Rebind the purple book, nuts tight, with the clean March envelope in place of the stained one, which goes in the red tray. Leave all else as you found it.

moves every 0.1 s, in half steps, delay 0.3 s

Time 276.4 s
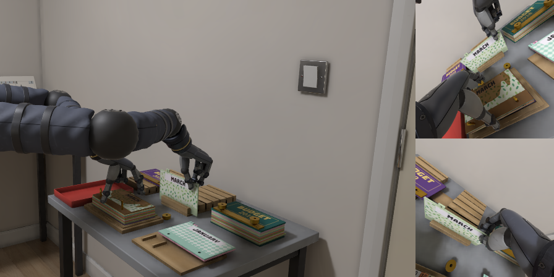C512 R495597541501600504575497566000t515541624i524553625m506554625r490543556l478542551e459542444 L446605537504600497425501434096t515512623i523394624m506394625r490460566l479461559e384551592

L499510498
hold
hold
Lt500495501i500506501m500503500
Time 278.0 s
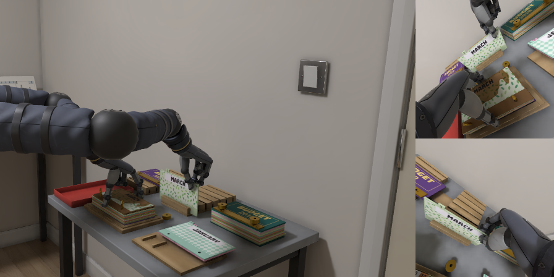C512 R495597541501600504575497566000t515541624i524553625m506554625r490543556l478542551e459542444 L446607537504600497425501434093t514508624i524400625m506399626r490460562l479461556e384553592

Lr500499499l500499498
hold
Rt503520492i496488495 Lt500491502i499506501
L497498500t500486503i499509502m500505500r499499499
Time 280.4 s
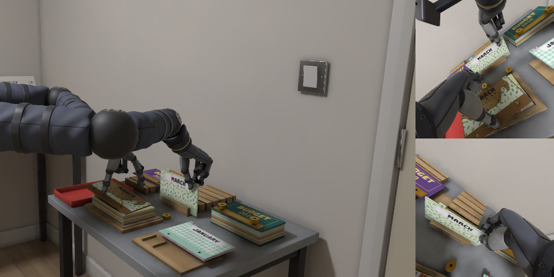C512 R495597541501600504575497566000t514541624i522553625m505553625r490543556l478542551e459542444 L447598536502600500427501432096t515512623i524395624m506394625r490459566l479460559e387548589

L515514477512484511500
L512512480509488508500
L505506488507494505500
L500502497501498502500
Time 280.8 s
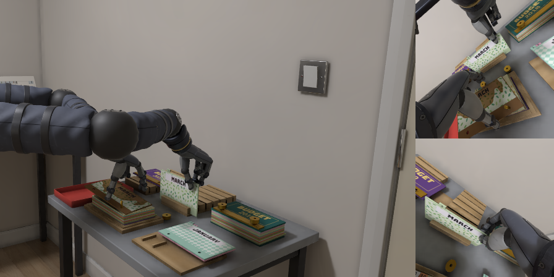C512 R495597541501600504575497566000t514541624i522553625m505553625r490543556l478542551e459542444 L450601531493599508436502423096t515512623i524395624m506394625r490459566l479461560e394549576

hold
hold
hold
hold
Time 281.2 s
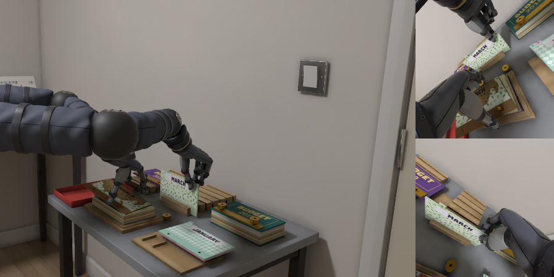C512 R495597541500600504575497566000t514541624i522553625m505553625r490543556l478542551e459542444 L451602530490599510438502422096t515512623i524395624m506394625r490459566l479461560e395549572

hold
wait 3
Rt502520492i498488495
hold
hold
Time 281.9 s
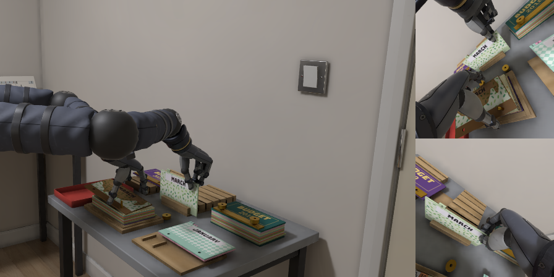C512 R495597541500600504575497566000t514541624i522553625m505554625r490543556l478542551e459542444 L451602530490599510438502422096t515512623i524395624m506394625r490459566l479461560e395550573

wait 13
L498508501
L498514504503500500500
L498518504
L498516501
L498510501
hold
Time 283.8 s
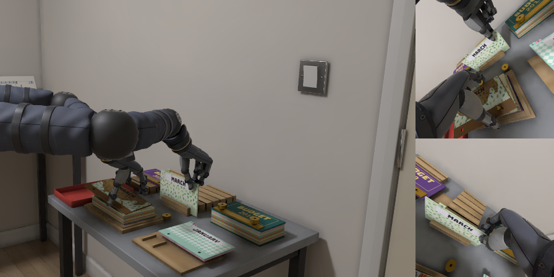C512 R495597541500600504575497566000t514541624i522553625m505554625r490543556l478542551e459542444 L450604530490599511438503422096t515512623i524395624m506394625r490459566l479461560e395551573

hold
Lt500492501i500507501m500504500
Li500508501m500505500
Lm500505500
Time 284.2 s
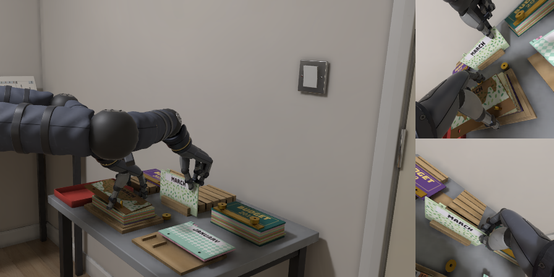C512 R495597541500600504575497566000t514541624i522553625m505554625r490543556l478542551e459542444 L450606531490599511438503422096t515512623i524395624m506394625r490459566l479461560e395552573

Lt500499501i500501501m500505500
Lt500495501i500504501m500501500
Lt501489502i499506501m500502500r500500499l500500499
Lt501483502i499508501m500504500r500500497l501500497
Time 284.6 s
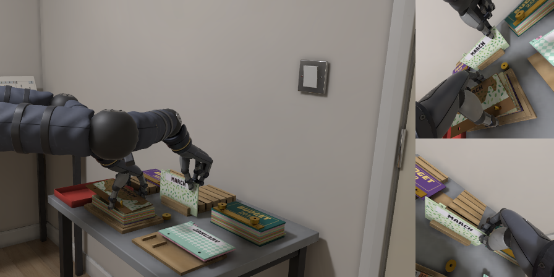C512 R495597541500600504575497566000t514541624i522553625m505554625r490543556l478542551e459542444 L450606531490599511438503422094t515507624i524399625m506398625r490459566l479461560e395552573

Lt501482502i499510502m500506501
Lr500500497l501499497
Lt500484502m500507501r500500497l501500497
Lt500485502i500511502l500500498
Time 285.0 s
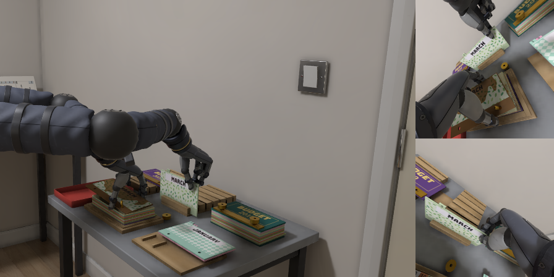C512 R495597541500600504575497566000t514541624i522553625m505554625r490543556l478542551e459542444 L450606531490599511438503422092t515506624i524400625m506399625r490460564l479461558e395552573

Lr500500497l500500498
hold
L500498500499500498500t500482502i499511502r500499497l500499498
L498492501495500494500t501481502m500507500l500499498
L496486501491500489500i499512502
